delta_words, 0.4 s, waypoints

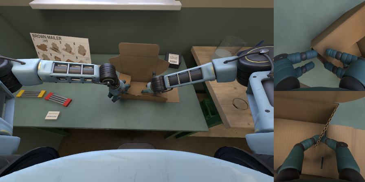R 103 562 380, 0 88 48, 100 -2 4, 0, tips 21 -4 130, 19 8 130, -19 66 130, -19 -68 125. L -97 514 313, 9 98 18, 68 -20 71, 16, tips 20 20 107, 19 -12 102, -19 -19 109, -19 19 109. Base. Head 0 57. Camera 583, 0 84 54, 100 0 0

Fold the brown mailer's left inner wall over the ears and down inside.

R down 2 away 3 tipaway 0t497524484i500462469m500498501r500502500 L left 3 away 5 tipright 1 open 8t499505506i500496504m500500500r500500500 B500500500 E500500
